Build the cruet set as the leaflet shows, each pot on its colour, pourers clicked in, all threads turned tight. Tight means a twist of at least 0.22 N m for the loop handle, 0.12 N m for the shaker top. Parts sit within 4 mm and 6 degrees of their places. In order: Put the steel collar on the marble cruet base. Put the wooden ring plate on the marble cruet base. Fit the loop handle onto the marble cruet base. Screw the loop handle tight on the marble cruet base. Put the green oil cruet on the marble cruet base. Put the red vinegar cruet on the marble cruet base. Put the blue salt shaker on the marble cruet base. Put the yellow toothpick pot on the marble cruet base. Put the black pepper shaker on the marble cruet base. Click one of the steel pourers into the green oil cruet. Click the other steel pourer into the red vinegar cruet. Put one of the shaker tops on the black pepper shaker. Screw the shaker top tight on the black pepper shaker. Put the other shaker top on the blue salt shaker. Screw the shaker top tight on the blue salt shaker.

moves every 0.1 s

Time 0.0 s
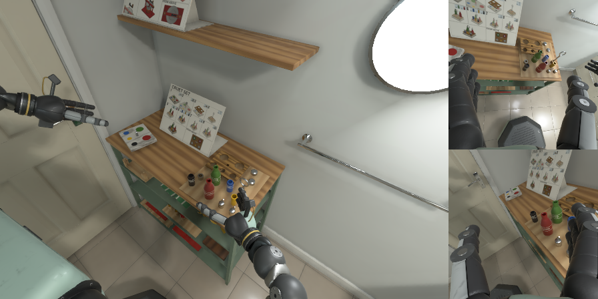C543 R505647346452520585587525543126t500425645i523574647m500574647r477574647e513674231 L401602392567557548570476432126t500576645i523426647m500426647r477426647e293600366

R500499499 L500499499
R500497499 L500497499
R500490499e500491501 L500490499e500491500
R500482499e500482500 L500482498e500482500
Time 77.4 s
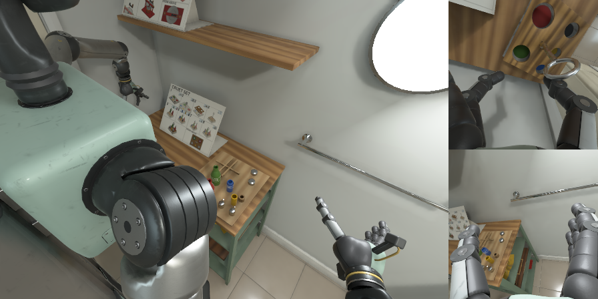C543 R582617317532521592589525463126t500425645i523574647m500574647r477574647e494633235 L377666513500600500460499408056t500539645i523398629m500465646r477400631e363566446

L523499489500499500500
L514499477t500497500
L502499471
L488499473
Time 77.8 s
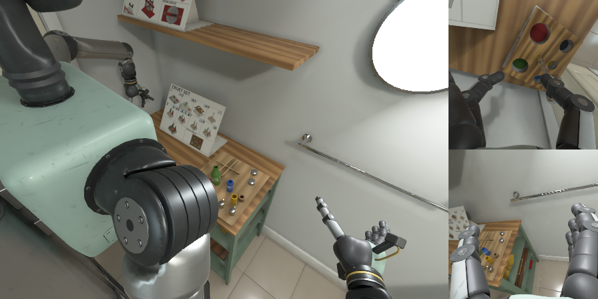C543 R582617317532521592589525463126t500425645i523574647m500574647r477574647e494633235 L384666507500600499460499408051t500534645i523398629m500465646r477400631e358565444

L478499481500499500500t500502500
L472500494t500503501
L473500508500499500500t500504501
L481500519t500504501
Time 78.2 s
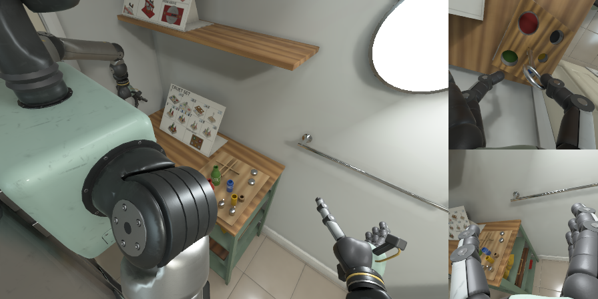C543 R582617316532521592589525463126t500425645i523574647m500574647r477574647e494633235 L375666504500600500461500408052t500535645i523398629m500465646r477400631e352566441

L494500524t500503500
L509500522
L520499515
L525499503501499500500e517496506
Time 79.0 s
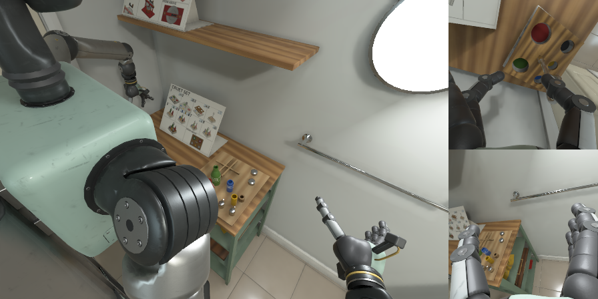C543 R582617317532521592589525463126t500425645i523574647m500574647r477574647e494633235 L384666508500600500462500407052t500535644i523398629m500465646r477400631e359565444

L478500479
L472500492500499500500t500502500
L473500505t500503500
L481500517t500504500
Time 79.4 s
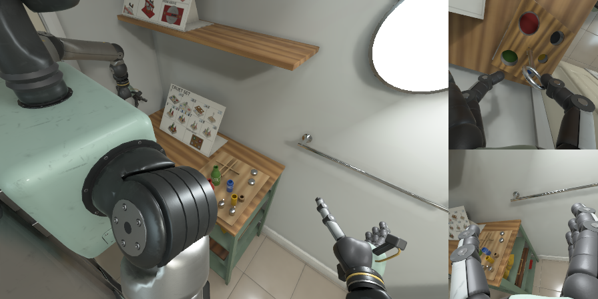C543 R582617316532521592589525463126t500425645i523574647m500574647r477574647e494633234 L375666504500600500463500407052t500535645i523398629m500465646r477400631e351565440

L493500524
L507499524500499500500
L518499517
L525499504t500497500
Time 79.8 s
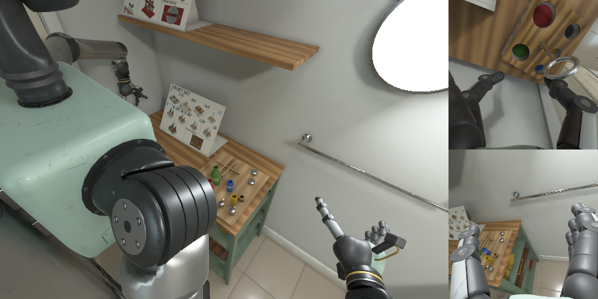C543 R582617317532521592589525463126t500425645i523574647m500574647r477574647e495633235 L375667513500600499464499407057t500540645i523398629m500465646r477400631e363567446

L525498492
L518498480t500496500
L506499472
L492500472500498500500
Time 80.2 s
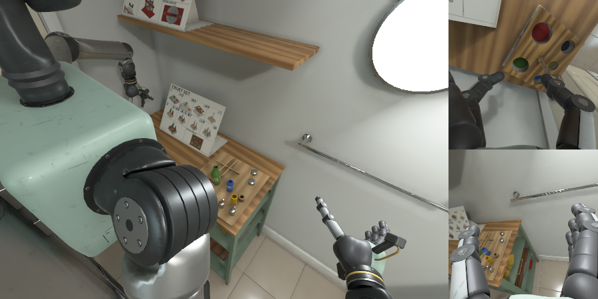C543 R582617317532521592589525463126t500425645i523574647m500574647r477574647e494633235 L384667508500600500464500407052t500534645i523398629m500465646r477400631e359566444

L480500478t500502501
L472500490e480498491
L472500503t500503501e493498497
L479500516t500503500e510499504
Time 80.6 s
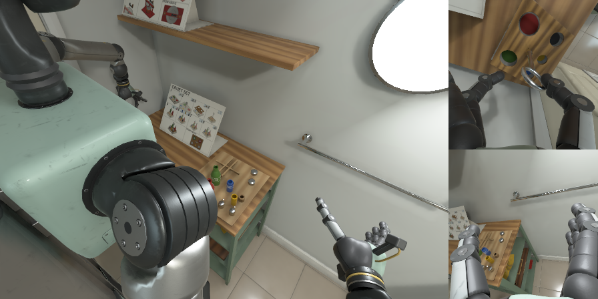C543 R582617316532521592589525463126t500425645i523574647m500574647r477574647e494633234 L375667503500600499465500406053t500535645i523398629m500465646r477399631e352566440

L491500523
L506499524501499500500t500501500
L517499518
L524499506t500498500
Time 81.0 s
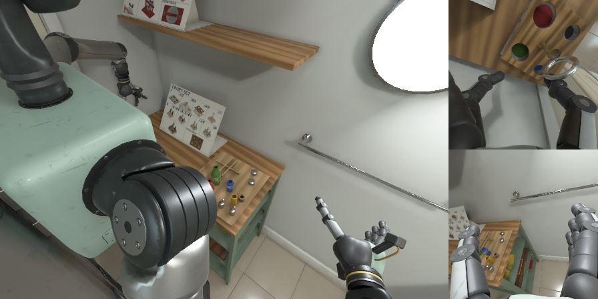C543 R582617317532521592589525463126t500425645i523574647m500574647r477574647e495633235 L375667513500600499466500406057t500540646i523398629m500465646r477399631e362567446

L525499494t500497499
L520499482t500496499
L509499473500499501500
L494499472
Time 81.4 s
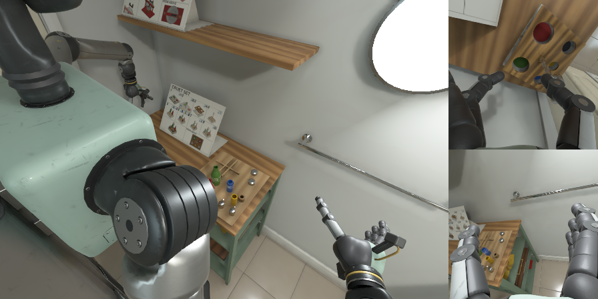C543 R582617317532521592589525463126t500425645i523574647m500574647r477574647e494633235 L383667509500600500466500406052t500534644i523398629m500465646r477399631e360566445

L482499477500499500500
L478500488t500502500
L480500497t500503500
L488500499t500503501
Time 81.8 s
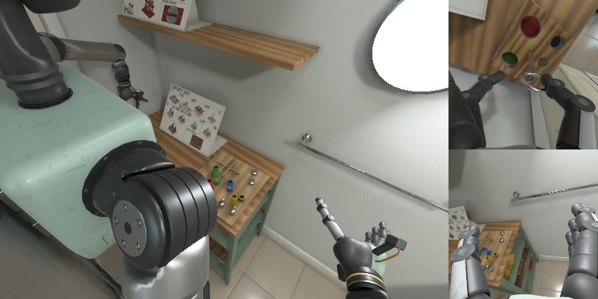C543 R582617316532521592589525463126t500425645i523574647m500574647r477574647e494633234 L377667503500600500467500406052t500535644i523398629m500465646r477399631e352566441

L495500499t500503501
hold
hold
L500499497500509500500t500498500m500502500r500498498
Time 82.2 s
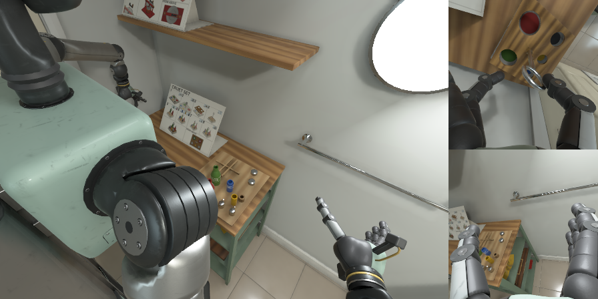C543 R582617317532521592589525463126t500425645i523574647m500574647r477574647e495633234 L376667503500600500467499406055t500538645i523398629m500465646r477399631e351566440

L501499495500518500500t500495499m500507499r500499499
L500499495500520500500t500485497i500503502m500521495r500501501
L499499496500519500500t500481496i500506505m500526493r500504503
L499499496500518500500t500473492i500506505m500534487r500506504
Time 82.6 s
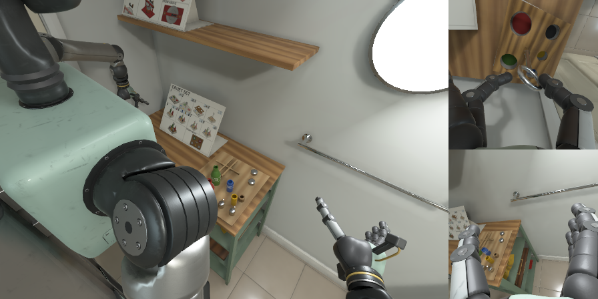C543 R582617317532521592589525463126t500425645i523574647m500574647r477574647e494633235 L376667501499600499443499418029t500529644i523401632m500481643r477401633e350566440

L499498497500517500500t500477493i500506505m500524491r500507506
L499498498500516499500t500505503i500495496m500484507r500494495
L500498498500514499500t500510505m500477511e499496499
L499498498500512500500t500513505r500492493
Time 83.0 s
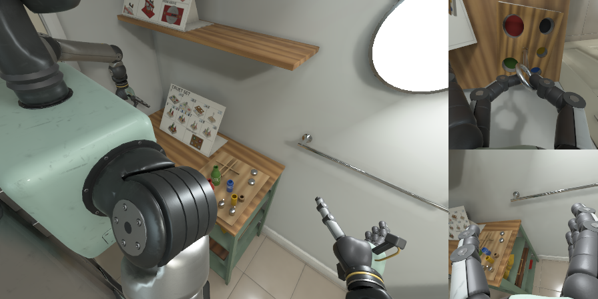C543 R582617317532521592589525463126t500425645i523574647m500574647r477574647e495633235 L375667500500600499425500434017t500520643i523400632m500486644r477401632e349565439

L498498497500510500500t500506503m500494502
L497499496500508500500t500500501
L498499497500506500500t500497499m500501500
L499499498500506500500t500496499
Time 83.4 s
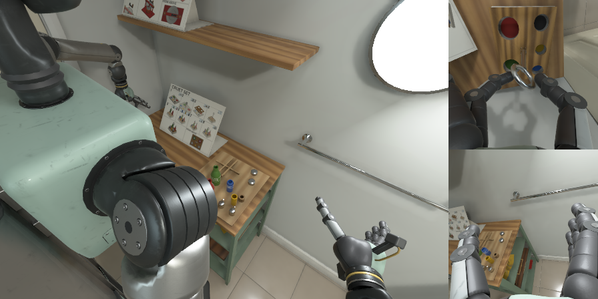C543 R582617317532521592589525463126t500425645i523574647m500574647r477574647e495633235 L375667499500600499417499444028t500525646i523398629m500479646r477398629e348565438

L500498499500506500500
L500498499500507500500
L500499499500507500500
L500499499501507500500
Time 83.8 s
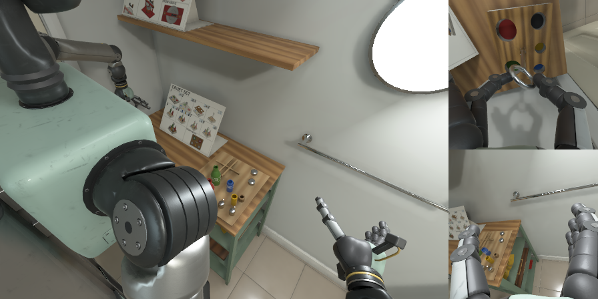C543 R582617317532521592589525463126t500425645i523574647m500574647r477574647e495633235 L375667499500600499412499452026t500523645i523398629m500479646r477397629e348565438

L500499499501507500500t500498500
L500499499500507500500
L500499499500507500500
L500499500500507500500t500498499
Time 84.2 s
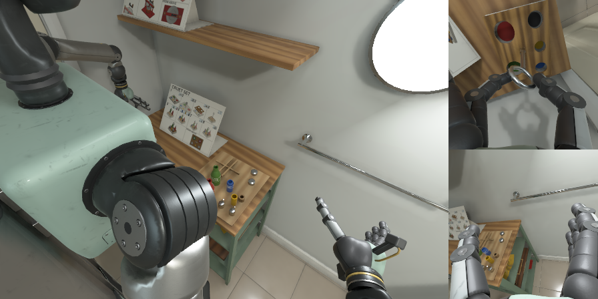C543 R582617317532521592589525463126t500425645i523574647m500574647r477574647e495633234 L375667499499600500408499462026t500523645i523398629m500479646r477397629e348565438

L500499500500506500500
L500499499500507500500t500498499
L500499499500507500500
L500499499500507500500t500498499
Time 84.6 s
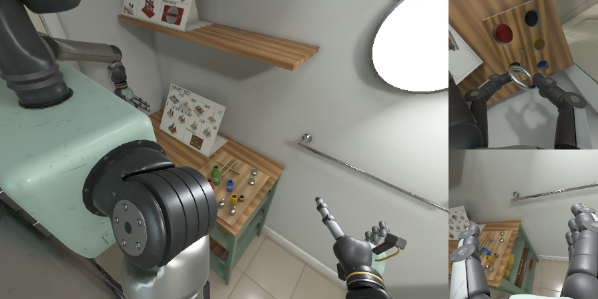C543 R582617317532521592589525463126t500425645i523574647m500574647r477574647e495633235 L375667499499600499404499471026t500523645i523398629m500479646r477397629e348565438

L500499499500507500500
L500499499500507500500t500498499
L500498499500507500500
L500498499500507500500t500498500
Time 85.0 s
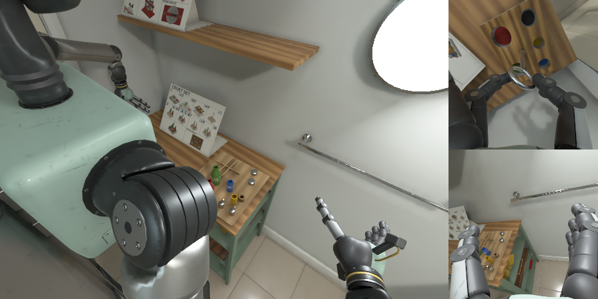C543 R582617317532521592589525463126t500425645i523574647m500574647r477574647e495633235 L375667499499600499402499482026t500522645i523398629m500479647r477397629e348565438

L500499499500507500500
L501499499500507500500m500501500
L500499499501507500500t500497500
L500499499501507500500
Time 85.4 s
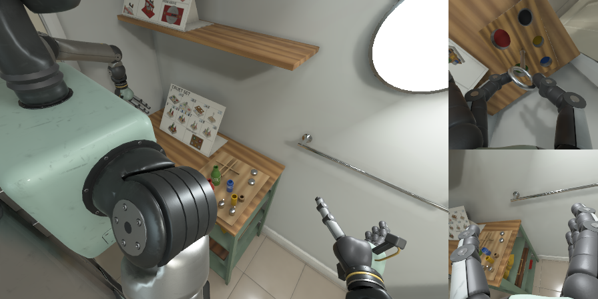C543 R582617317532521592589525463126t500425645i523574647m500574647r477574647e495633235 L375667499499600500400499492025t500522645i523398629m500479647r477397629e348565438

L500499499500507500500
hold
hold
L501499499500507500500t500498499
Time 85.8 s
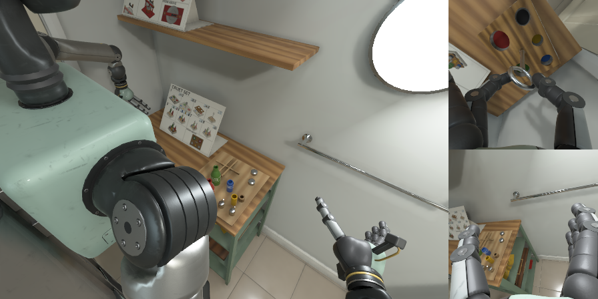C543 R582617317532521592589525463126t500425645i523574647m500574647r477574647e495633235 L374667499499600500400499498025t500522645i523398629m500479647r477397629e348565438

L501499499500514499500
L500499499500517499500m500501500
L500499499500517500500
L500499499500517500500
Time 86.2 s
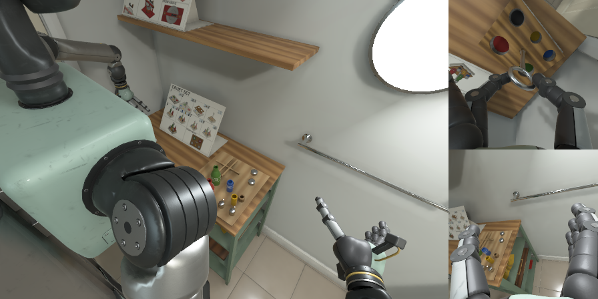C543 R582617317532521592589525463126t500425645i523574647m500574647r477574647e495633235 L375667499500600500402500520025t500522645i523398629m500479647r477397629e348565438

L500499499500516500500
L500499499500516500500
L500499499500516500500
L500499499500516500500
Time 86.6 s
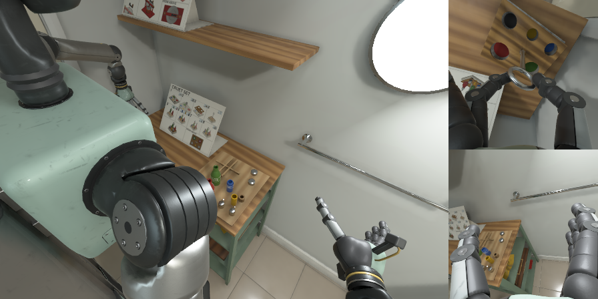C543 R582617317532521592589525463126t500425645i523574647m500574647r477574647e495633235 L374667499500600499410500543025t500522645i523398629m500479647r477397629e348564438

L501498498500517500500
L501498498500517500500t500498499
L500499498500516500500
L500499498500516500500
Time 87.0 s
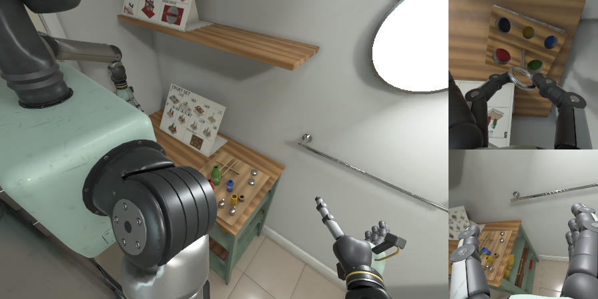C543 R582617317532521592589525463126t500425645i523574647m500574647r477574647e495633235 L375667499500600499423500564026t500523645i523398629m500479647r477397629e348564438

L500499498500516500500t500497499m500502499
L500499498500517500500
L500499498500517500500
L500498498500516500500
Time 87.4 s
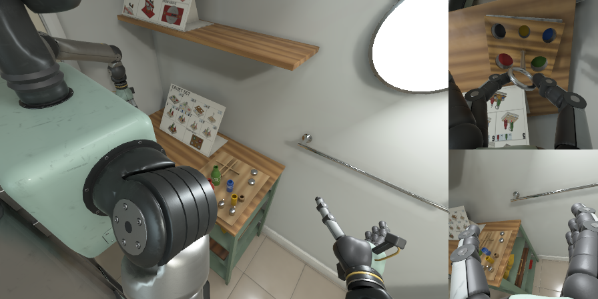C543 R582617317532521592589525463126t500425645i523574647m500574647r477574647e495633235 L375667499500600499441500580026t500523645i523398629m500479647r477397629e348564438

L500498498500516500500
L500499498500512500500
L500499498500508500500t500496499
L500498498500507500500
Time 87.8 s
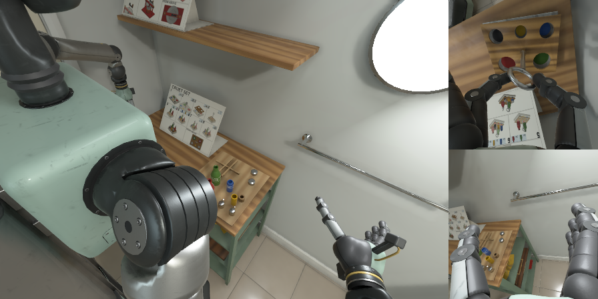C543 R582617317532521592589525463126t500425645i523574647m500574647r477574647e495633235 L375667499500600499455501589026t500523645i523398629m500479647r477397629e348564438

L500498498500507500500
L500499498500506500500
L500499498500506500500
L500498498500506500500
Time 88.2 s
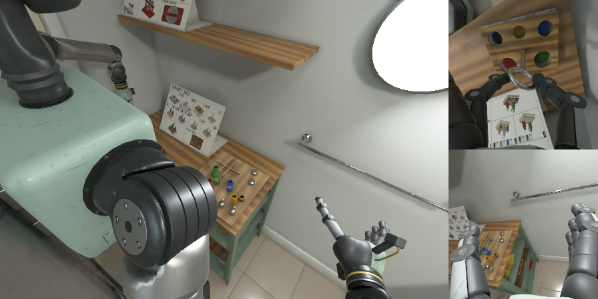C543 R582617317532521592589525463126t500425645i523574647m500574647r477574647e495633234 L375667499500600499462501593026t500523645i523398629m500479647r477397629e348564438

L499498498500507500500t500495499
L499499498500507500500
L500499498501506500500
L500498498500499500500m500503499
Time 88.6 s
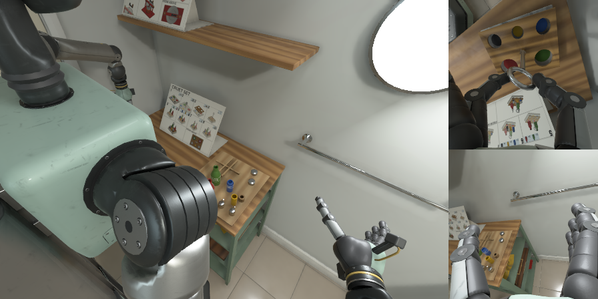C543 R582617317532521592589525463126t500425645i523574647m500574647r477574647e495633234 L375667499500600500470500595026t500523645i523398629m500479647r477397629e348564438

hold
hold
hold
hold
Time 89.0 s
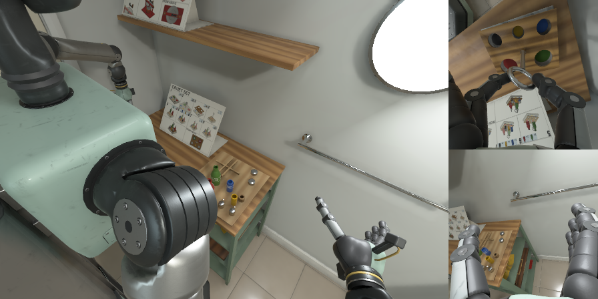C543 R582617317532521592589525463126t500425645i523574647m500574647r477574647e495633234 L375667499500600499467501594025t500522645i523398629m500479647r477397629e348564438

L500497498501493500500
L500494497501486500500m500503500
L500489497501486500500
L500483498500490500500m500502500
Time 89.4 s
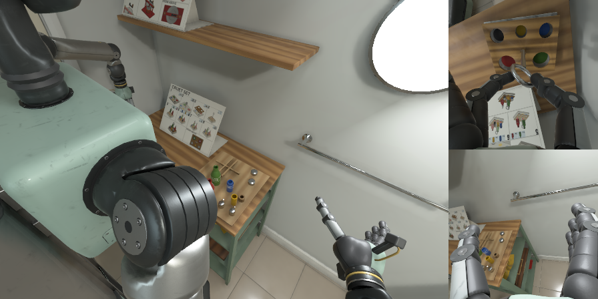C543 R582617317532521592589525463126t500425645i523574647m500574647r477574647e495633234 L375664499500600500451500587021t500519644i523398629m500481647r477397629e346564437

L500481499500494500500
L500481499500496500500t500499500
L499489498t500503501m500499500
L499496499m500498500
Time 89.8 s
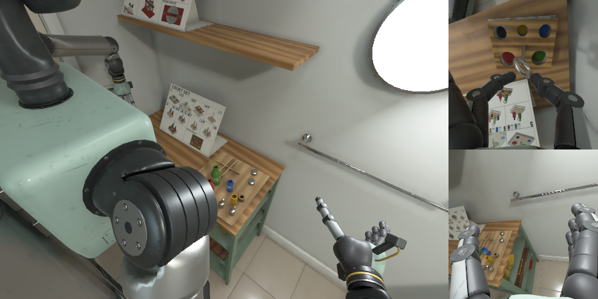C543 R582617317532521592589525463126t500425645i523574647m500574647r477574647e495633235 L375659499500600500447500585020t500519644i523398629m500481646r477397629e345563436

L500499499
Lt500502500
hold
hold
L507497494
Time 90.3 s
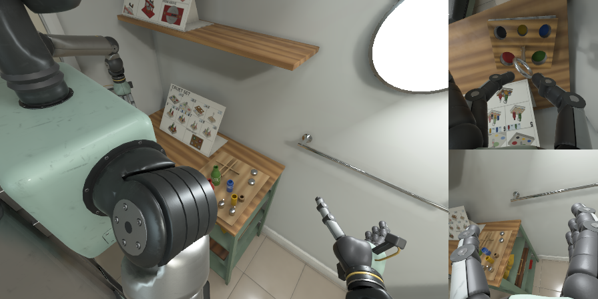C543 R582617317532521592589525463126t500425645i523574647m500574647r477574647e495633234 L375659499500600500447500585024t500522645i523398629m500480646r477397629e345563436

L515496489t500502500m500498500
L525497482t500505500m500495500
L532501476t500508500m500492500
L540506470500499500500
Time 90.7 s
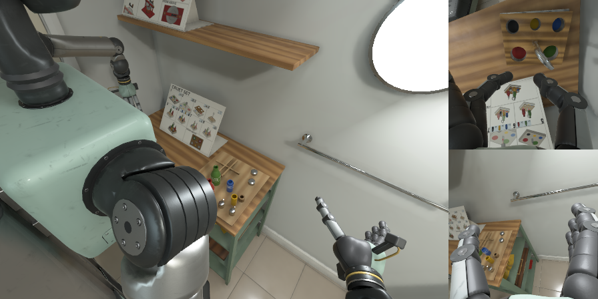C543 R582617317532521592589525463126t500425645i523574647m500574647r477574647e495633235 L385658492500600500447500585032t500525645i523398629m500476647r477397629e345563436

L545510466500497500500e511497506
L547510464500496499500
L548508463500496499500
L548507462499495499500
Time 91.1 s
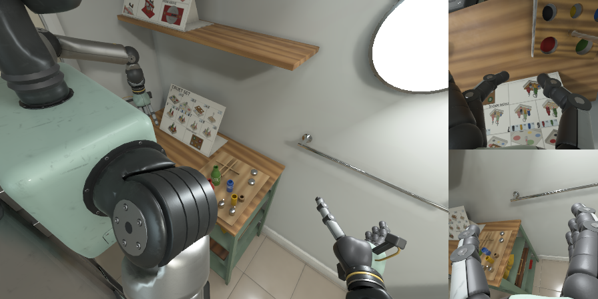C543 R582617317532521592589525463126t500425645i523574647m500574647r477574647e495633235 L406663478500600500443500582040t500530645i523398629m500472647r477397629e351562440

L547506462499494499500
L548505462499494499500e532496513
Re500500500 L547504462499494500500
L548504462500493499500
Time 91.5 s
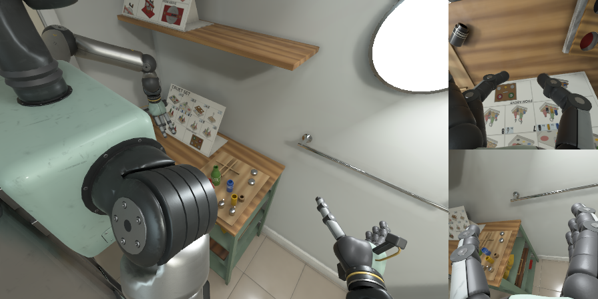C543 R582617317532521592589525463126t500425645i523574647m500574647r477574647e494633235 L428665463500600499435501576040t500530645i523398629m500472647r477397629e364562446

L547505462500493499500e541501510
L548504463499493499500e545499509
L547505462499493499500e548503506
L547504462500493499500e549506503
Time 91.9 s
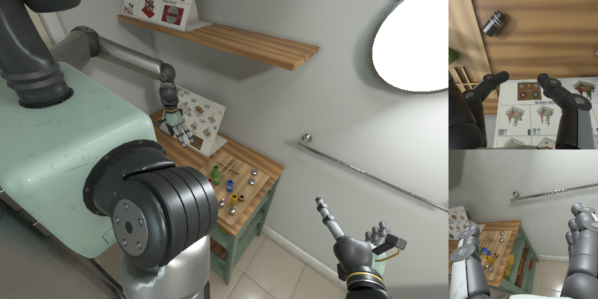C543 R582617317532521592589525463126t500425645i523574647m500574647r477574647e494633234 L450668448501600499427502569040t500530645i523398629m500472647r477397629e384563451

L547503463500494499500e551505500
L547504463499494499500e552506497
L548504462499494499500
L547505462500494499500
